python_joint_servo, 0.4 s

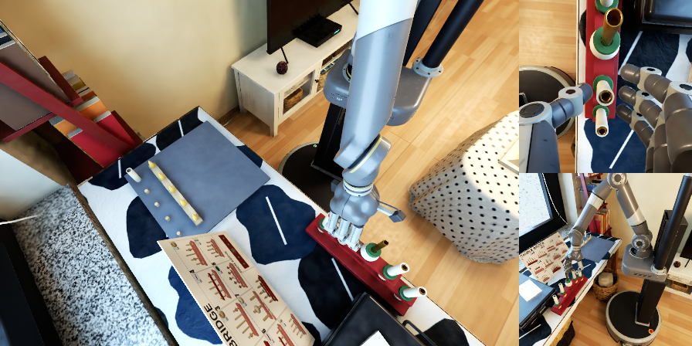R joints 12 24 29 125 2 27 11, 507 183 187, 11 29 -95, 98 -21 5, 34, tips 0 -29 176, 30 27 178, 0 28 178, -30 27 178. Torso joints 786. Base. Camera 792 99 831, -39 -30 -87, -55 83 -4
arm.servo_j([0.209, 0.425, 0.507, 2.181, 0.027, 0.473, 0.192])
arm.gripper.move(0.034)
arm.move_thumb(0.000, -0.029, 0.176)
arm.move_index(0.030, 0.027, 0.178)
arm.move_middle(0.000, 0.028, 0.178)
arm.move_ring(-0.030, 0.027, 0.178)
torso.move(0.786)
base.move(0.000, 0.000, 0.000)

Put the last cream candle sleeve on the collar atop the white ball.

arm.servo_j([0.403, 0.231, 0.555, 2.150, 0.069, 0.754, -0.037])
arm.move_ring(-0.030, 0.028, 0.178)
